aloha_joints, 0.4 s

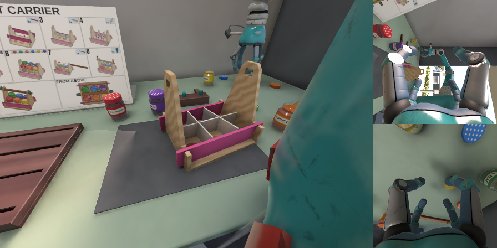R joints 78 114 -101 106 -76 64 -46, 303 -596 64, -1 0 -100, -66 -75 1, 55, tips 0 -34 123, 34 0 123, 0 35 123, -34 0 123. L joints 30 24 -27 124 77 -44 -159, 388 -20 216, 18 -98 -1, 70 12 70, 91, tips 0 52 123, 52 0 123, 0 -52 123, -53 0 123. Torso joints 396. Base. Head -49 38. Camera 134 -65 183, 52 -60 -61, -75 -66 0
[0.521, 0.415, -0.468, 2.165, 1.345, -0.772, -2.780, 0.72, 0.000, 0.052, 0.123, 0.052, 0.000, 0.123, 0.000, -0.052, 0.123, -0.053, 0.000, 0.123, 1.360, 1.992, -1.756, 1.845, -1.333, 1.122, -0.809, 0.44, 0.000, -0.034, 0.123, 0.034, 0.000, 0.123, 0.000, 0.035, 0.123, -0.034, 0.000, 0.123, 0.396, 0.000, 0.000, 0.000, -0.851, 0.655]

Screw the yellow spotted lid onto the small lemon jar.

[0.521, 0.415, -0.468, 2.166, 1.345, -0.772, -2.780, 0.72, 0.000, 0.053, 0.123, 0.052, 0.000, 0.123, 0.000, -0.052, 0.123, -0.053, 0.000, 0.123, 1.275, 1.983, -1.820, 1.692, -1.253, 1.017, -0.968, 0.44, 0.000, -0.034, 0.123, 0.035, 0.000, 0.122, 0.000, 0.035, 0.123, -0.034, 0.000, 0.123, 0.396, 0.000, 0.000, 0.000, -0.850, 0.655]
